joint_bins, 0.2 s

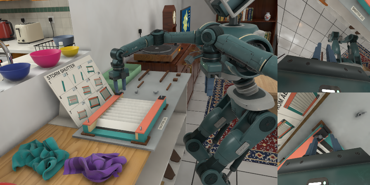R joints 92 21 -102 59 -83 81 -89, 595 -156 94, 0 0 -100, -81 -59 0, 43. L joints 105 90 -75 138 -67 110 -132, 255 330 253, 0 0 -100, -8 -100 0, 18. Torso joints 307. Base. Camera 570 1146 616, -6 -92 -39, -100 8 -5

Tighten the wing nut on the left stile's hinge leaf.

126 128 129 115 129 131 103 100 128 128 128 128 128 128 128 41 128 128 128 128
